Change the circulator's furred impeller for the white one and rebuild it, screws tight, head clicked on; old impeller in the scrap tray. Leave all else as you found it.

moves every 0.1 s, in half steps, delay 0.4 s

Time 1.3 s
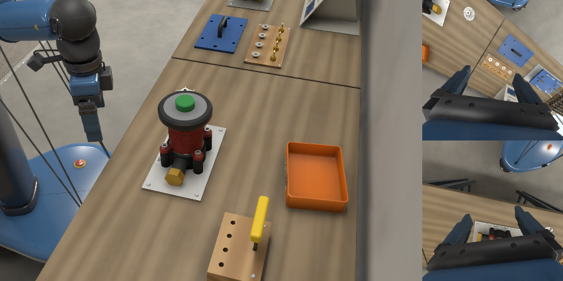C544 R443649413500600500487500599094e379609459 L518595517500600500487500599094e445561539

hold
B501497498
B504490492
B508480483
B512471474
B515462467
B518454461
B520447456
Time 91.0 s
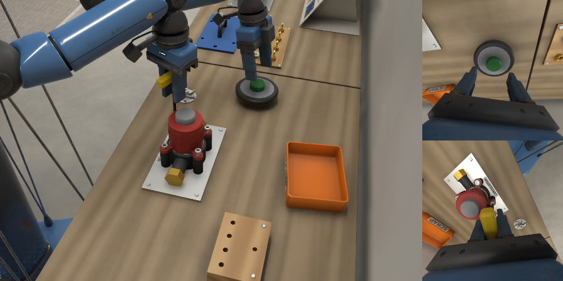C544 R482644429499600499417500555022e416598387 L532658472518598488556500583066e443606468

R500504500502390501500
R500504500502390501500
R500504500501390498500
R500504500501392498500
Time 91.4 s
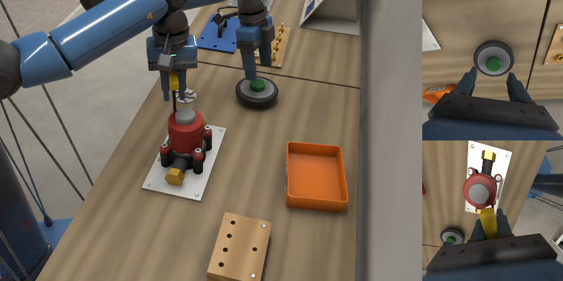C544 R482644429500600499403500477022e416598387 L532658472518598488556500583066e443606468

R500502500500392500500
R500502500500390500500
R500500500500398500500
R500494500500442500500
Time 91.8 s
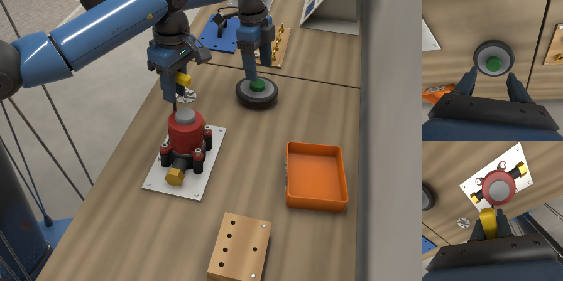C544 R482644429500600499450500413022e415598387 L532659472518598488556500583066e443606468

R500486500500492500500
R500488500500546500500
R500494500500588500500
R500498500500604500500
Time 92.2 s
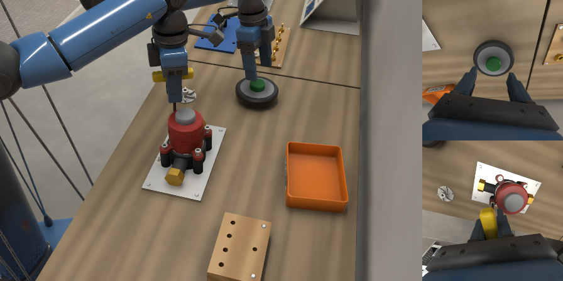C544 R482644429500600500528500404022e415599387 L532659472518598488556500583066e443606468

R500500500500606500500
R500500500500606500500
R498498499500606500500
R498498499500606500500
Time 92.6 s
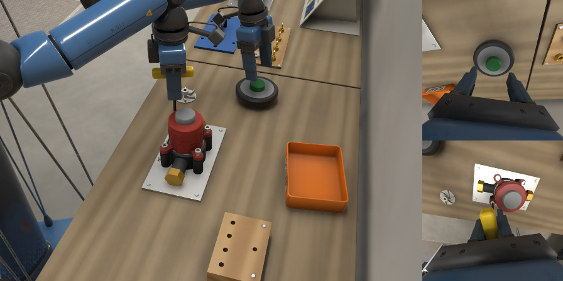C544 R482642429500600500501500400022e416598387 L532659472518598488556500583066e443606468

R497500501500606500500
R499500502500608500500
R500500500500606500500
R500498500500606500500
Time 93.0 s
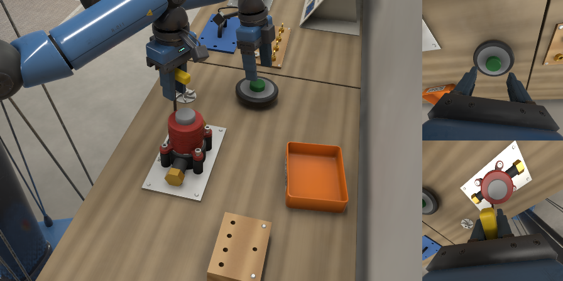C544 R482642429500600500428500431022e416598387 L532659472518598488556500583066e443606468

R500498500500606500500
R500500500500606500500
R500500500500608500500
R500498500500608500500
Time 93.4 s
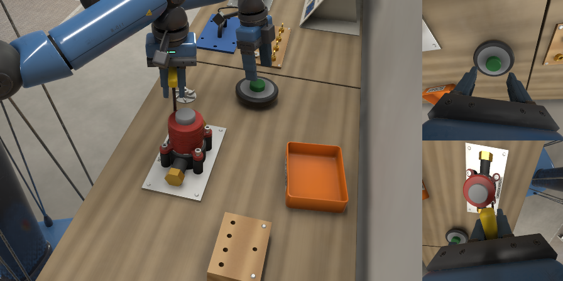C544 R482642429500600500400500504022e415598387 L532659472518598488556500583066e443606468

R499498502500606500500
R499500502500606500500
R500500500500606500500
R500498500500606500500
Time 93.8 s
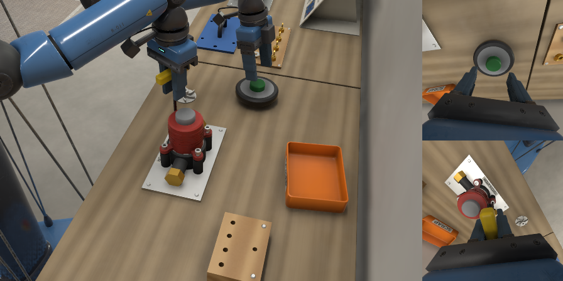C544 R482642429500600500435500576022e415598387 L532659472518598488556500583066e443606468

R498498499500606500500
R498498499500606500500
R500500500500608500500
R500500500500608500500
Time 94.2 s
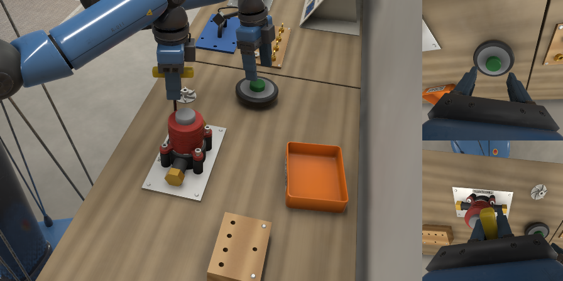C544 R482642429500600500510500600022e416598387 L532659472518598488556500583066e443606468

R500498500500606500500
R500498500498606499500
R500500500498600499500
R500500500501562498500
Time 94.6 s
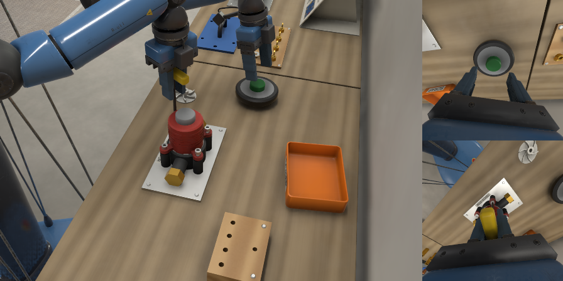C544 R482642429500600500579500561022e416598387 L532659472518598488556500583066e443606468

R500502500501522498500
R498510499
R498514499
R498514499
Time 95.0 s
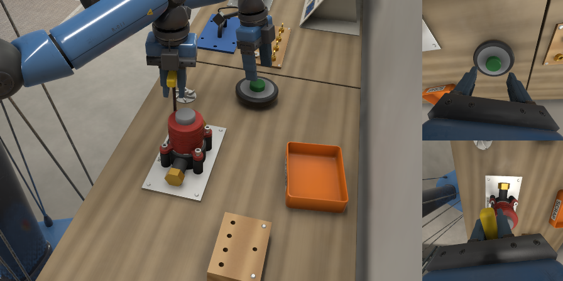C544 R482642429500600499599500487022e416598387 L532659472518598488556500583066e443606468

hold
hold
R498506499
R498498499
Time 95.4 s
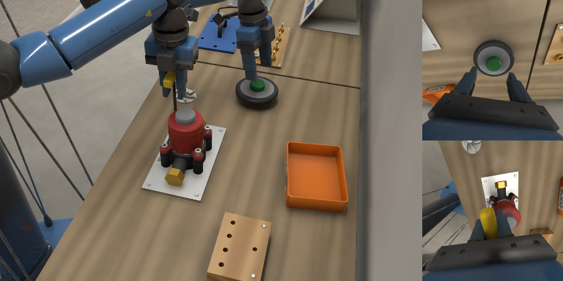C544 R482643429501600500597499477022e415598387 L532658472518598488556500583066e443606468

hold
hold
R498506499
R498512499
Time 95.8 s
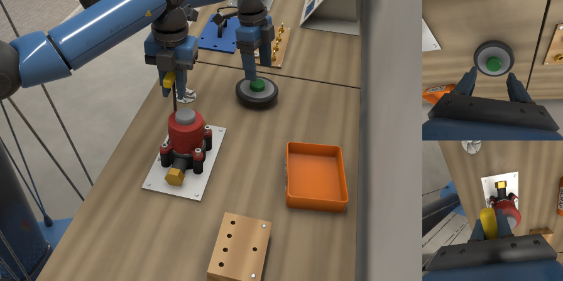C544 R482643429501600500597499477022e415598387 L532659472518598488556500583066e443606468

R500510500
hold
hold
R500504500499454502500
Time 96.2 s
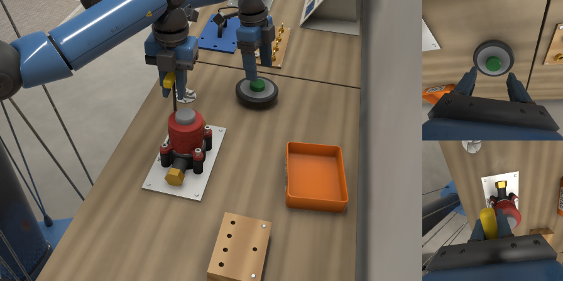C544 R482643429500600500597500477022e415599387 L532659472518598488556500583066e443606468

R500504500500408500500
R500504500500394500500
R500504500500392500500
R500504500500390500500
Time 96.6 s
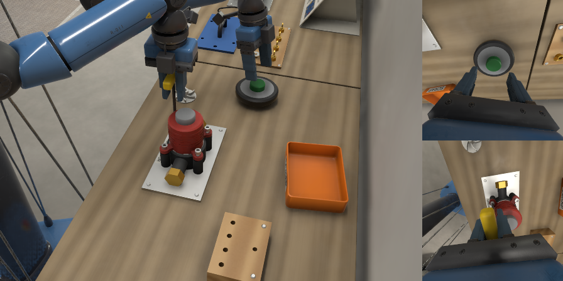C544 R482644429500600500597500477022e415599387 L532659472518598488556500583066e443606468

R500504500500392500500
R500504500500392500500
R500504500500390500500
R500504500500390500500
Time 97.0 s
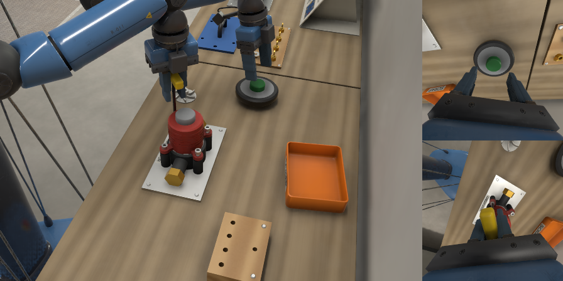C544 R482644429500600500587500549022e415598387 L532658472518598488556500583066e443606468

R500504500500390500500
R502504501500392500500
R502504501500392500500
R502504501500390500500
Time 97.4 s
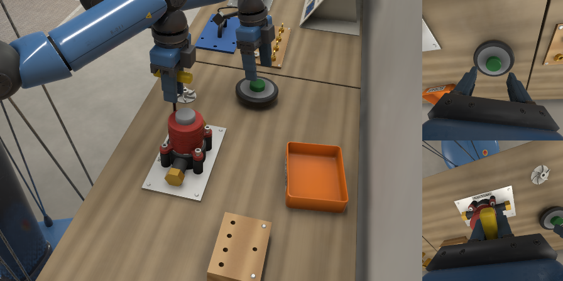C544 R482644429500600500524500597022e415598387 L532659472518598488556500583066e443606468

R500504500502390501500
R500504500502392501500
R500504500500392500500
R500504500500390500500
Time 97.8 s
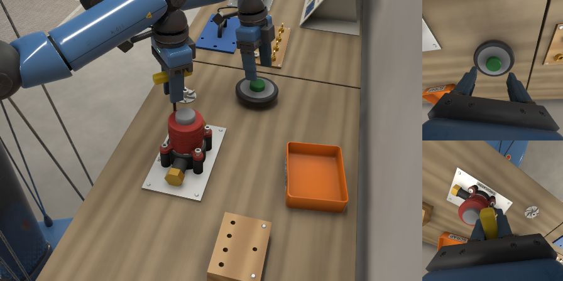C544 R482644429500600499446501584022e415598387 L532658472518598488556500583066e443606468

R500504500500390500500
R500504500502392501500
R500504500502392501500
R500504500500392500500
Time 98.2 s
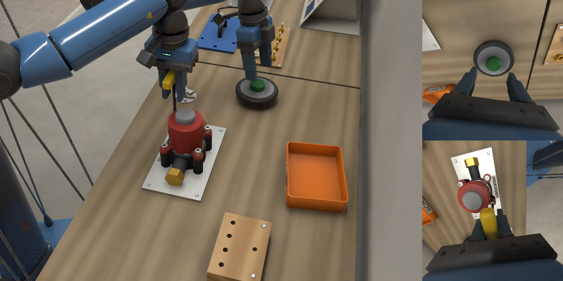C544 R482644429500600499402500518022e415598387 L532659472518598488556500583066e443606468

R500504500500390500500
R500504500500390500500
R500502500500392500500
R500502500500390500500
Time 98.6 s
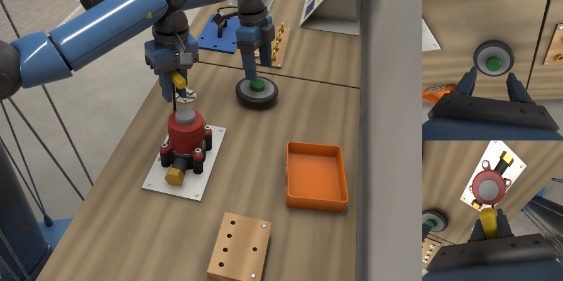C544 R482644428500600500414500449022e415598387 L532659472518598488556500583066e443606468

R500500500502398501500
R500494500500440500500
R500486500500492500500
R500488500500548500500
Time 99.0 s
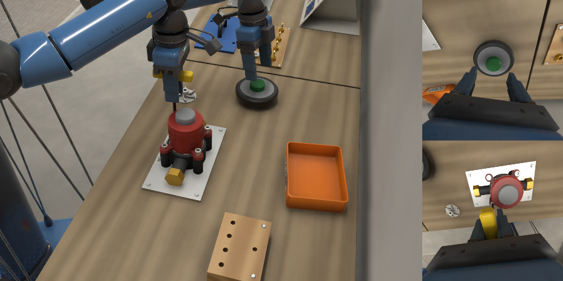C544 R482644429500600499489499401022e415598387 L532659472518598488556500583066e443606468

R500494500500588500500
R500498500500602500500
R500498500500606500500
R500500500500608500500
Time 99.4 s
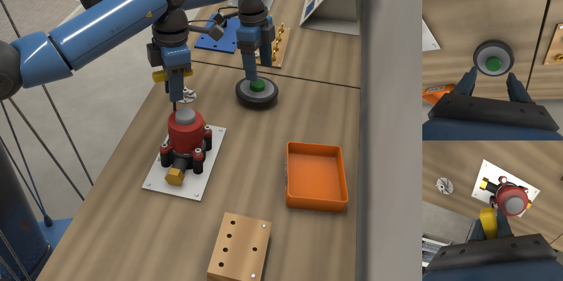C544 R482642429500600500533500405022e415598387 L532659472518598488556500583066e443606468

R498500499500606500500
R498500499500606500500
R499498502500606500500
R499498502500606500500
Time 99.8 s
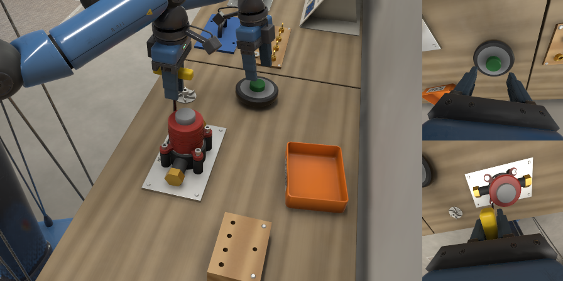C544 R482642429500600500461500408022e416598387 L532659472518598488556500583066e443606468

R498500499500606500500
R498500499500608500500
R500500500500608500500
R500500500499606502500
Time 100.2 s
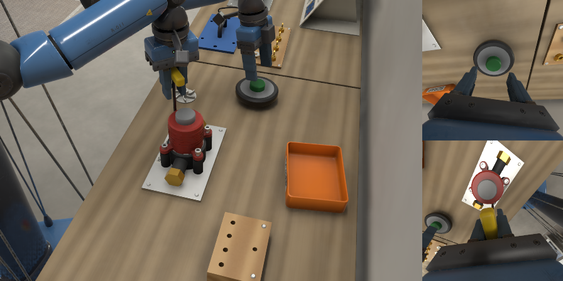C544 R482642429500600500406500465022e416598387 L532659472518598488556500583066e443606468

R500498500499606502500
R500498500500606500500
R499498502499608497500
R499500502500606500500
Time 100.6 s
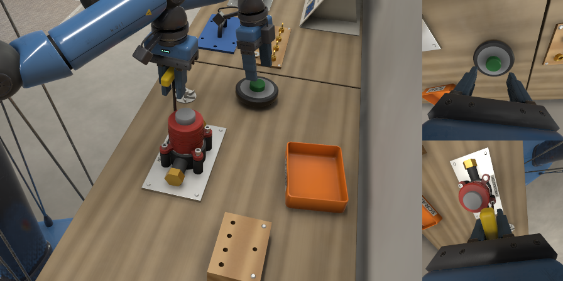C544 R482642429500600500410500544022e415598387 L532659472518598488556500583066e443606468

R500500500500606500500
R500498500500608500500
R500498500500608500500
R500498500500606500500
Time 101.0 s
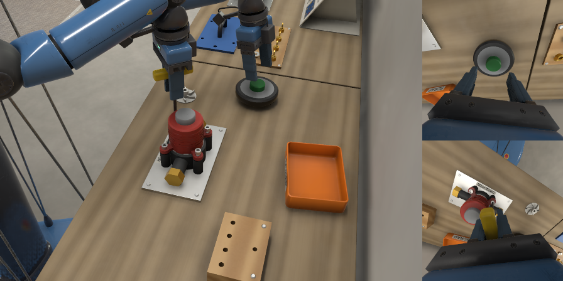C544 R482642429500600500470500595022e416598387 L532659472518598488556500583066e443606468

R500500500500606500500
R500500500498606499500
R500498500498606499500
R500498500501606498500
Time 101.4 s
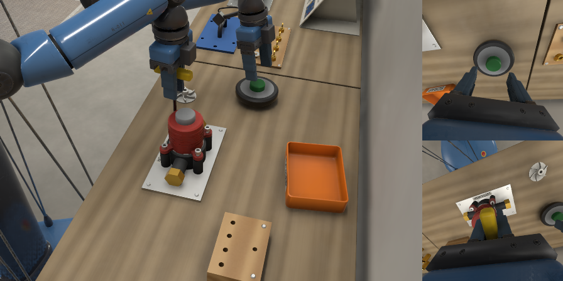C544 R482642429500600500549500587022e416598387 L532659472518598488556500583066e443606468

R500500500501600498500
R498502499500562500500
R498502499500522500500
R500508500
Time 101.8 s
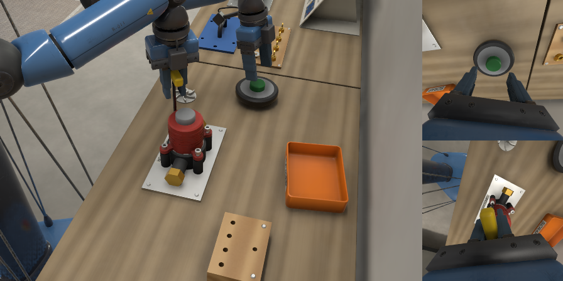C544 R482642429500600499597501525022e416598387 L532659472518598488556500583066e443606468

R500514500
hold
R500504500
hold
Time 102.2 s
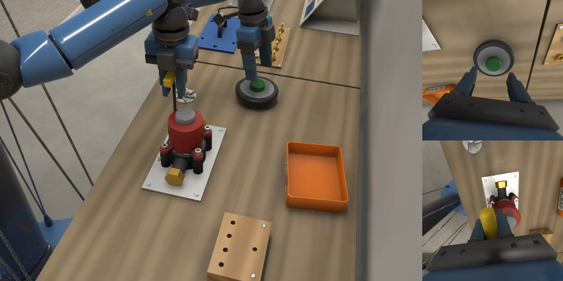C544 R482642429500600500597500477022e416598387 L532659472518598488556500583066e443606468

hold
R500504500500456500500
R500504500500412500500
R500504500500396500500
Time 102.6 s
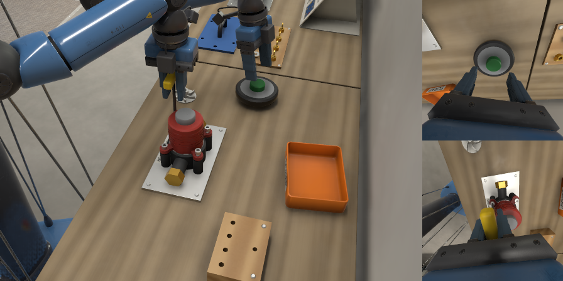C544 R482644429500600500597500477022e415598387 L532658472518598488556500583066e443606468

R500504500500396500500
R500504500500396500500
R500504500500394500500
R500504500500394500500
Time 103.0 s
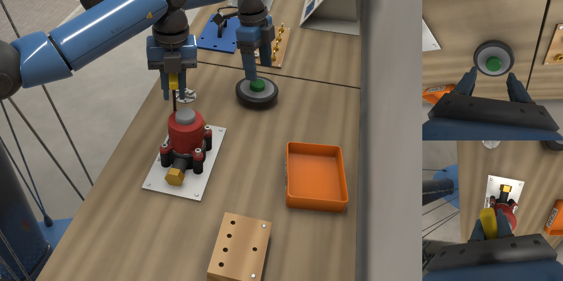C544 R482643429500600500598500518022e416598387 L532659472518598488556500583066e443606468

R500504500500396500500
R501504498500396500500
R501504498500394500500
R502504501500394500500
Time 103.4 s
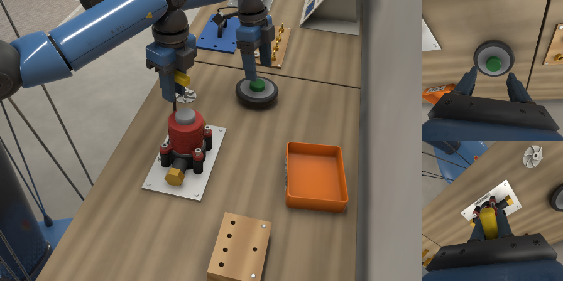C544 R482643429500600500556500583022e416598387 L532659472518598488556500583066e443606468

R502504501500396500500
R500504500501396498500
R500504500503394499500
R502504501500394500500
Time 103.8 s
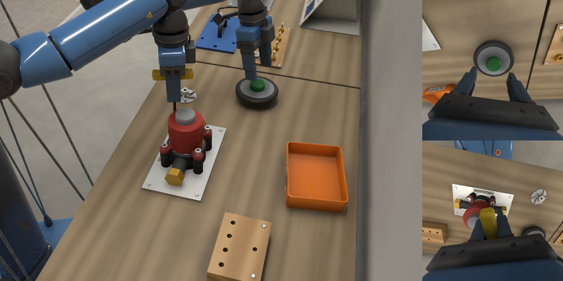C544 R482643429500600500481500598022e416598387 L532658472518598488556500583066e443606468

R502504501500394500500
R502504501501396498500
R502504501503396499500
R502504501502394501500
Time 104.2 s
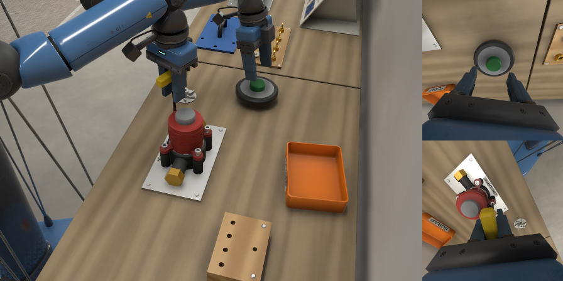C544 R482643428500600500417500556022e415598387 L532658472518598488556500583066e443606468

R502504501500396500500
R500504500501396498500
R500502500503394499500
R500502500502394501500
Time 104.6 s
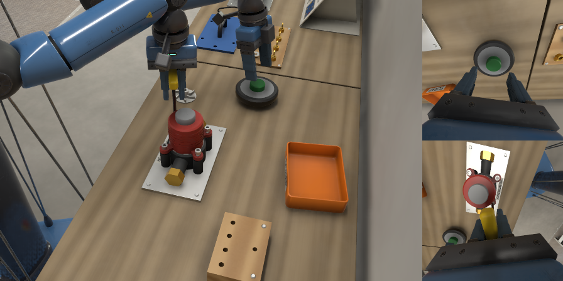C544 R482643428500600499402500481022e416598387 L532658472518598488556500583066e443606468

R501500503500402500500
R499494502500444500500
R500486500500494500500
R500482500500550500500
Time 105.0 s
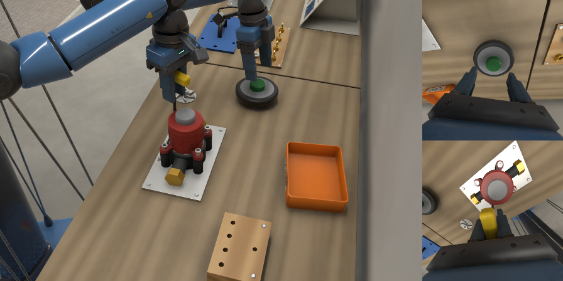C544 R482643428500600500444500417022e415598387 L532659472518598488556500583066e443606468

R497482498500592500500
R490488497500608500500
R485496494500612500500
R481500489500612500500
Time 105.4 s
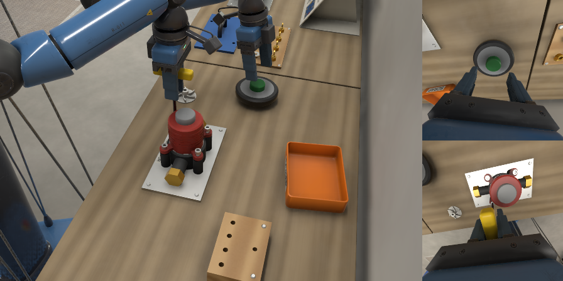C544 R482642429500600500468500405022e416598387 L532659472518598488556500583066e443606468

R478500483500612500500
R477500475500612500500
R478500471500612500500
R483498465499612502500
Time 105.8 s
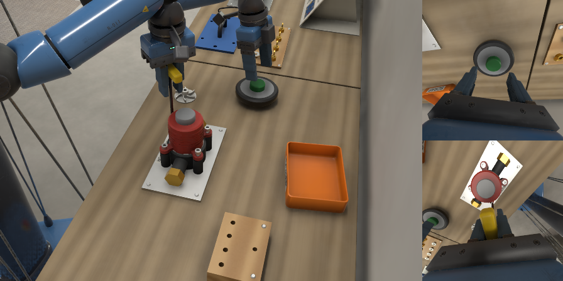C544 R480640428500600500409500459022e415599386 L532659472518598488556500583066e443606468

R491498463499612502500
R499500462498614499500
R504500465498612499500
R508500470500612500500
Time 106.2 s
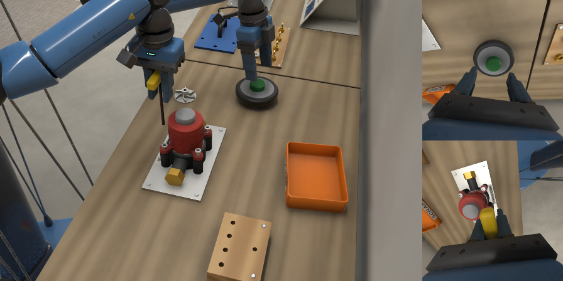C544 R475640422500600500409500541022e410602382 L532659472518598488556500583066e443606468

R510500475500612500500
R509500484500612500500
R507500492500612500500
R505502496500612500500
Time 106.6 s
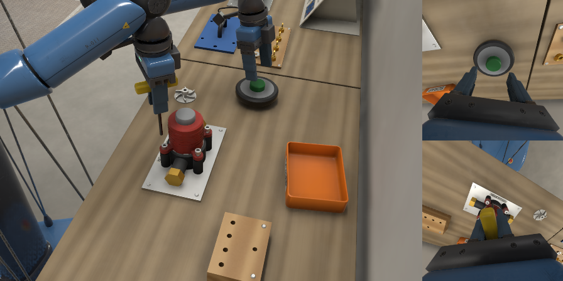C544 R475640415500600500462500592022e407603379 L532659472518598488556500583066e443606468

R501506498498612499500
R500508500498612499500
R499508502501614498500
R500508500501614498500
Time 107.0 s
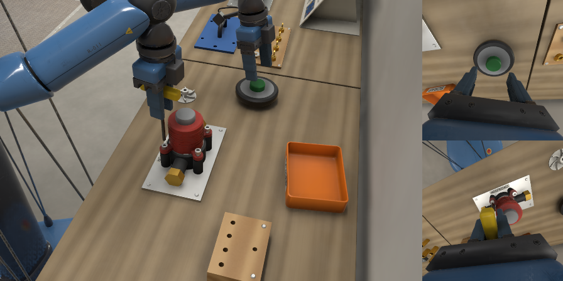C544 R477640411500600500545500589022e408603378 L532659472518598488556500583066e443606468

R498508499500604500500
R498506499500564500500
R500504500500522500500
R500508500500504500500
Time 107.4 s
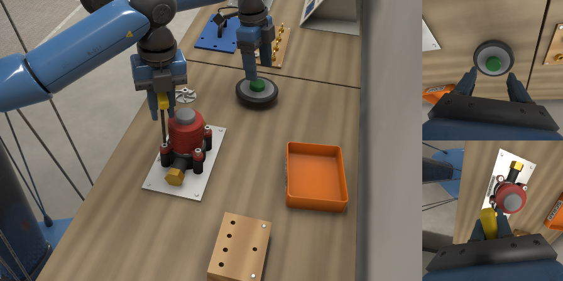C544 R477642411500600500599500514022e408603378 L532659472518598488556500583066e443606468

R500514500
hold
R500504500
hold
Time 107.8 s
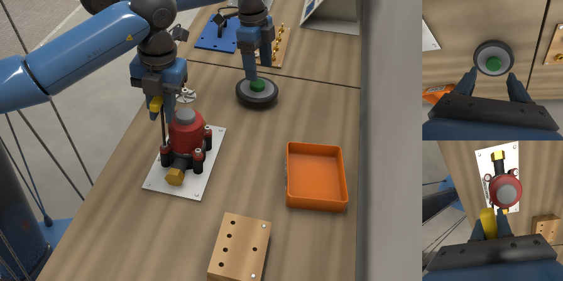C544 R477643411500600500597500475022e407604377 L532659472518598488556500583066e443606468

hold
R500504500500456500500
R500504500500410500500
R500504500500394500500
R500504500500394500500
